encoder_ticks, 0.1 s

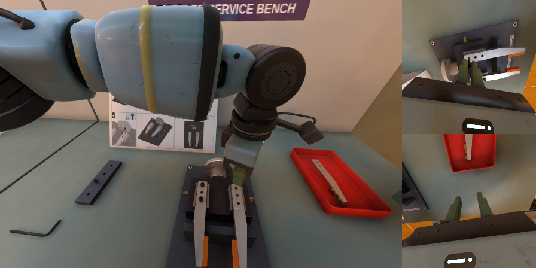R joints 155 77 -91 126 115 -111 53, 355 -358 154, -1 -1 -100, 1 -100 1, 36. L joints 151 0 -98 88 120 -84 144, 423 -83 121, 0 0 -100, -87 50 0, 9. Torso joints 336. Base. Head 0 35. Camera 225 0 373, 82 0 -57, 0 -100 0
3811,2919,1010,3479,3360,790,2654,36,3771,2044,929,3047,3416,1097,3691,9,336,0,0,2048,2049,2447

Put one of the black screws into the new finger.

3811,2919,1010,3479,3361,790,2654,36,3759,2046,921,3061,3403,1111,3698,0,336,0,0,2048,2049,2447
